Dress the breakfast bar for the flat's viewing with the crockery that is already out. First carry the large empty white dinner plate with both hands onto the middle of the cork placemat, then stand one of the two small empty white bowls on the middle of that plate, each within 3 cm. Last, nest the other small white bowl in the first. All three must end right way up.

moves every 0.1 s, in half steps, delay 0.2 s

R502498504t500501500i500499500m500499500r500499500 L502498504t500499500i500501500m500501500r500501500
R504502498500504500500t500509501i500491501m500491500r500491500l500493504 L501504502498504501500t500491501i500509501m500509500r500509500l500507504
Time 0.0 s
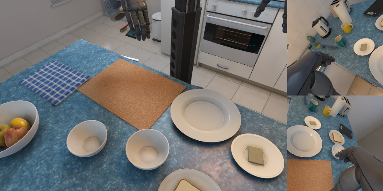C546 R493577406500600500533500406096t515488623i521606624m504606625r487607622l472604602e462583476 L596571389500600500467500594096t515512623i521394624m504394625r487393622l472396602e649548455

R507510492502510499500t500512501i500487501m500488500r500488500l500491505 L498512501496508502500t500488501i500513501m500512500r500512500l500509505
R514522479505518497500t500515501i500487501m500488500r500488500l501491504 L496526500492516502500t500485501i500513501m500512500r500512500l501509504
R519532468509526495500t500513500i500488500m500488500r500488500l501490504 L493536499488524504500t500487500i500512500m500512500r500512500l501510504
R520540460509532495500t500512500i500489500m500488500r500488500l500492502 L493544499488528506500t500488500i500511500m500512500r500512500l500508502
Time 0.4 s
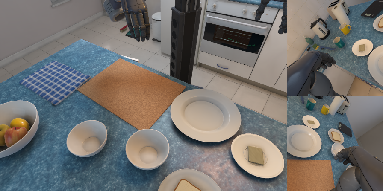C546 R494580403501600502526502403078t515501624i521592626m504594625r488595622l472595607e463584474 L595574389499600497473503596078t515499624i521408626m504406625r488405622l472405607e652551456

R521542458509534495500t500513500i500490500m500488500r500488500l500487501 L492548497486530507500t500487500i500510500m500512500r500512500l500513501
R524542459511534494500t500511500i500490500m500488500r500488500l500488500 L490548498485530506500t500488500i500511500m500512500r500512500l500512500e539546518
R524542459512536496500t500505500i500498500m500499500r500495500l500495500 L490548498485530506500t500490500i500510500m500511500r500511500l500511500
R521542458510536497500t501516497i500491499m500496499r500496500l500497500e515500463 L489548497485530506500t500497499i500503499m500502499r500506500l500505500
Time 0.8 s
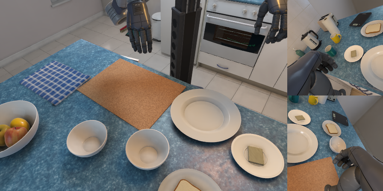C546 R499589394507599509502509400048t515516625i521578626m504579625r488579622l473580609e466586467 L593585387493599488495512599047t515483625i521422626m504421625r488421622l473420609e660561459

R521544458509536495500t500500499i500498500m500499500e517500464 L489548497487530505500t501484497i500509498m500504499r500504500l500503500
R521544458509536495500t501510498i500491499m500493499 L490548498487532505500t500501500i500502500m500501500
R522542459509534495500t499494501i500501500m500498500 L492548497486532507500t501491498i500506499m500504499r500501500l500501500
R522542459511534494500i500502500 L492548497486530507500t499505501i500498501m500501501
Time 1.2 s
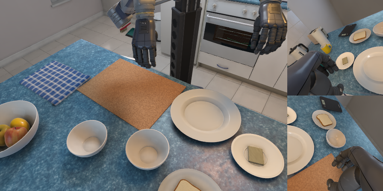C546 R504600383514598515472519406032t516526623i521571625m504574625r488575622l473577609e470586459 L589597385485597479521524595030t516474623i521430625m504427625r488428622l472426609e666572464

R522544459511536494500 L491550496485530506500
R522544459510536497500 L491550496485532506500m500500501e511534521
R521542458510534497500 L489548497486532507500e510526520
R521542458509534495500 L492548497486530507500e506524515
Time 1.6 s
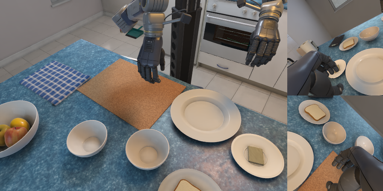C546 R509609374522596518451527417040t515520624i521574625m504575625r488575622l473577609e477587450 L587607384476594474539534586033t515476624i521429625m504428626r488428622l472426609e670582469

R522544459509536495500 L492550497485530506500t500501500e505520513
R523542461509536495500 L491548496485530506500e495522507
R520540460509534495500 L491544496487530505500
R520540460509534495500 L491546496487530505500
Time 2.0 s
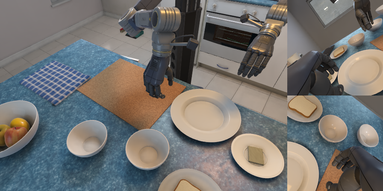C546 R513619364531593519433535435040t515519624i521574625m504575625r488575622l473577609e485587441 L585617382465589471555544571034t515477624i521429625m504428626r488428622l472426609e670587472

R520542460509534495500 L490546494485530506500
R521542462509534495500 L489548497485532506500
R520542465509532495500 L490546498485530506500
R517540471507526496500 L493544499487524505500
